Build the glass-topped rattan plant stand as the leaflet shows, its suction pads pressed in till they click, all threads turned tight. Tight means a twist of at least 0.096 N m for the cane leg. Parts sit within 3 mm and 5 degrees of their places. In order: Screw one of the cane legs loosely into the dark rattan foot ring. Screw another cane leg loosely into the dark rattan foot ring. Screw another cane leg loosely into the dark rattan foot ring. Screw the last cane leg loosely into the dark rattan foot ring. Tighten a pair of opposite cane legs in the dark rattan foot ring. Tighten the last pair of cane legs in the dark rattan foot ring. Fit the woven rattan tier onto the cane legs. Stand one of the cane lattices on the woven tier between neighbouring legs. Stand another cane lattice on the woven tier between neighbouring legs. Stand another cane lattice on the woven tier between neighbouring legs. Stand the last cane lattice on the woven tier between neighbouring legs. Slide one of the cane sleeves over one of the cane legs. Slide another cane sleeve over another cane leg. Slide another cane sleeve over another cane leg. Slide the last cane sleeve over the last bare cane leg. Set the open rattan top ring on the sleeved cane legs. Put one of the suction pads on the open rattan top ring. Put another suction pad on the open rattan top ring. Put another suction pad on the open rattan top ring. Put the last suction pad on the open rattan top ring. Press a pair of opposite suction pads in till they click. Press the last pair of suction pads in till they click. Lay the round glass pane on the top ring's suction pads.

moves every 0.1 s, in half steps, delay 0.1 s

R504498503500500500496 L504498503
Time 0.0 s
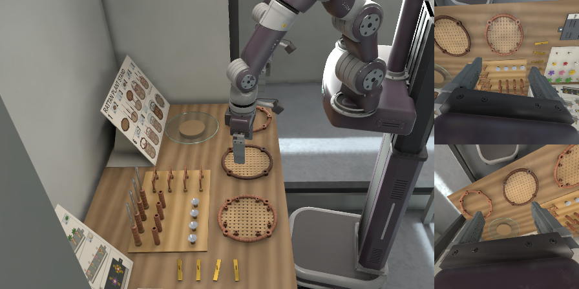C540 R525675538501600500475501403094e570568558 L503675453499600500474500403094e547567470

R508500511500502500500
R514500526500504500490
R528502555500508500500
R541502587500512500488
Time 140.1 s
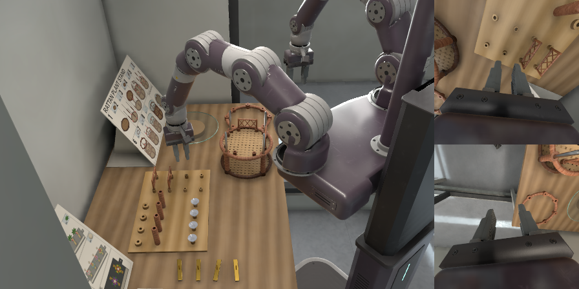C540 R558694566500600500403500474046e581581530 L449727503500600500402500481023e482612476

L449528464500530502500
L473514480502516502500
L489504490
L498498498500502502500
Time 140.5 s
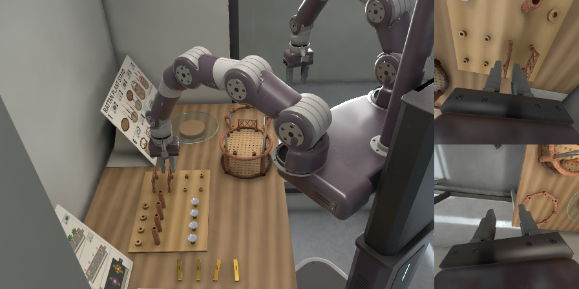C540 R558694566501600500403500474046e581581530 L439732496500600501400500501023e474620471

hold
L502498500500500502500
hold
hold
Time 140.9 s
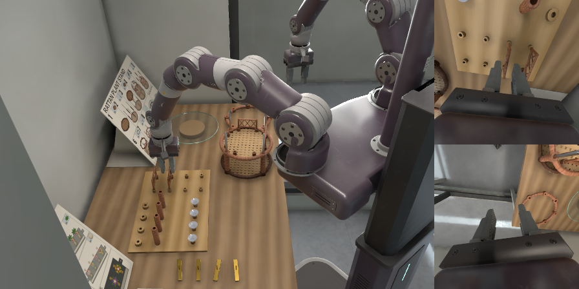C540 R558694566501600500403500474046e581581530 L439732496499600500400499501023e474620471

L502514498
L500530500
L500546500
L500554500
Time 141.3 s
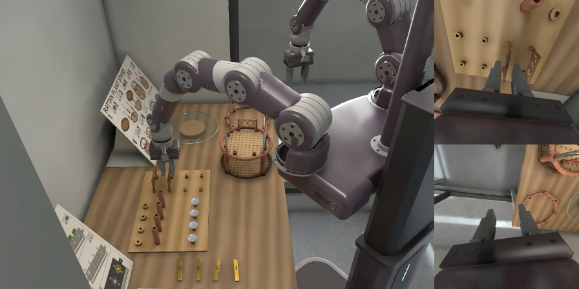C540 R558694566501600500403500474046e581581530 L439736497499600500400499501023e474623471

L502548498
L502532498
L502516498
L502506498500500502476
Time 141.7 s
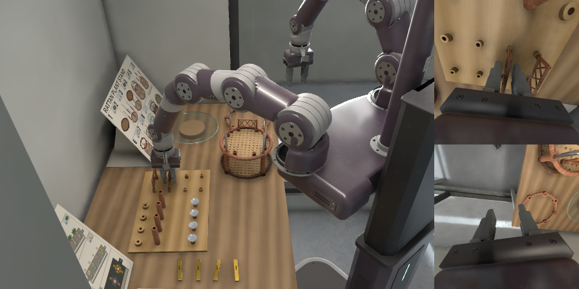C540 R558694566501600500403500474046e581581530 L438746497499600500400499501023e473633472

hold
hold
hold
L502494498
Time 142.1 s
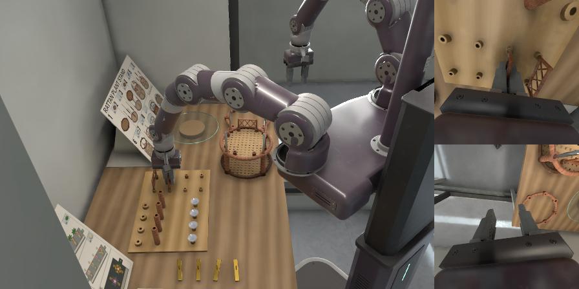C540 R558694566501600500403500474046e581581530 L438746497499600500400499501008e473633472

L502482498
L504464501500498500500
L514438502500492500500
L530416505500482500500
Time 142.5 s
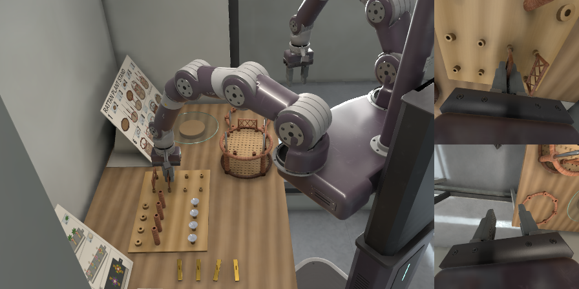C540 R558694566501600500403500474046e581581530 L439741497498600500400498500008e474630472

L563410510500464498500
L591416516500446498500
L608420521500436498500
L612424522500432498500
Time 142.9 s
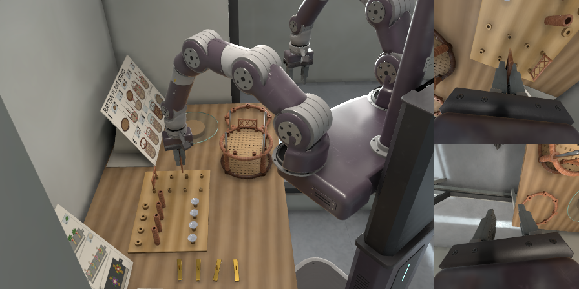C540 R558694566501600500403501474046e581581530 L455722500497600501406498465008e484605474

L614424522501430496500
L614424520501432496500
L614424520499432496500
L614424520499430496500
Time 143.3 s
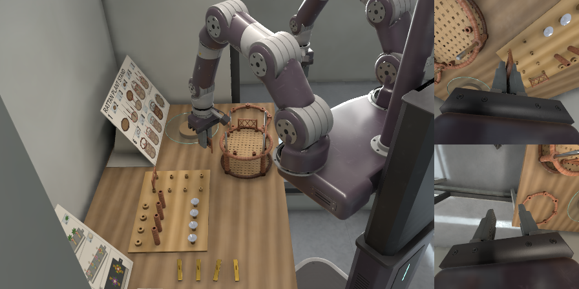C540 R558694566501600500403500474046e581581530 L476708504498600501429499429008e496592476

L610426519501432496500
L606430519500436498500
L591450516500446498500
L571474513500456498500
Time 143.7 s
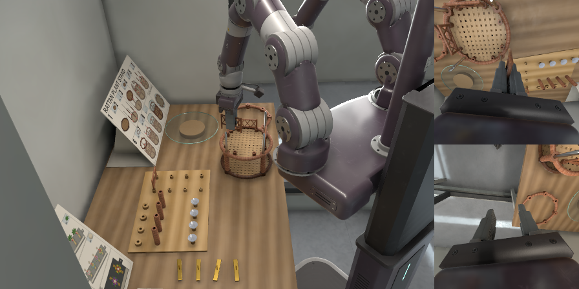C540 R558694566501600500403500474046e581581530 L498694508498600501469500405008e513579473

L545518507501470496500
L526556504500484498500
L510582502
L502586498
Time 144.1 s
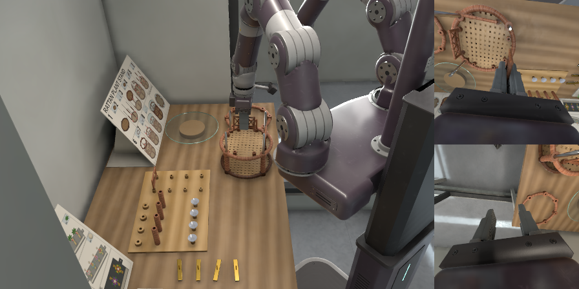C540 R558694566500600500403500474046e581581530 L506702510499600500487500401008e518583479

L501570496
L502546498
L502522498
L500508498
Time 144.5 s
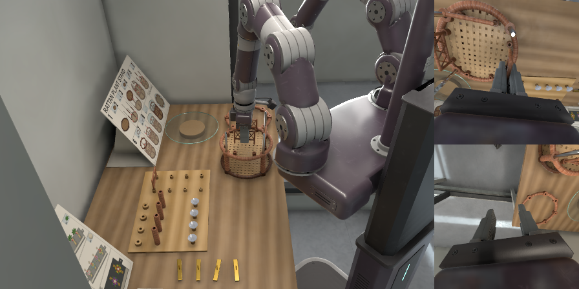C540 R558694566500600500403500474046e581581530 L506713509499600500487500401008e516590484

hold
hold
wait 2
L501510496
L501522496500498498500
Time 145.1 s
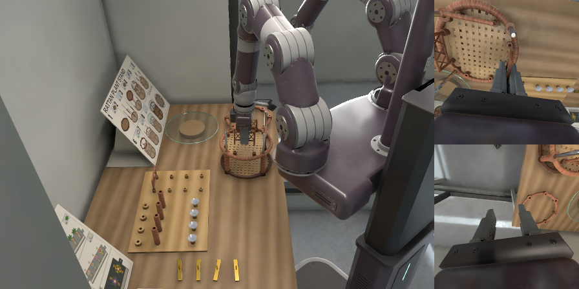C540 R558694566500600500403500474046e581581530 L506713510499600501487501401008e516592484

L501530496
L500532498
L500528498
L502520498
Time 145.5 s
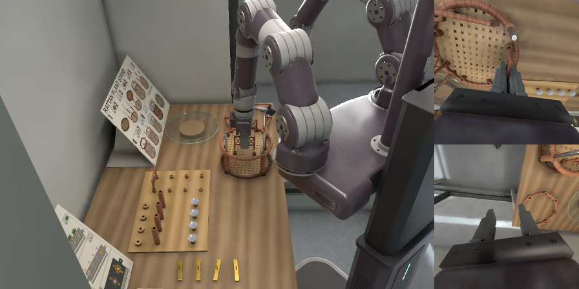C540 R558694566500600500403500474046e581581530 L506719509500600500487500401008e514596486

L502510498
hold
hold
hold
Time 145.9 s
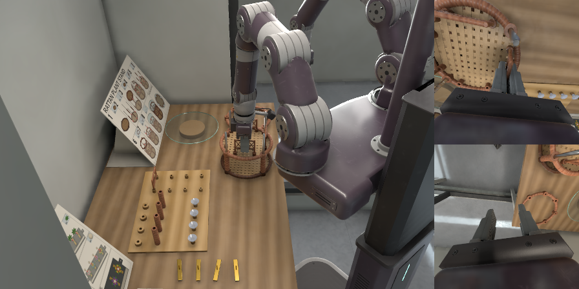C540 R558694566500600500403500474046e581581530 L506722509500600501487501401008e514599488

hold
hold
hold
L500508498
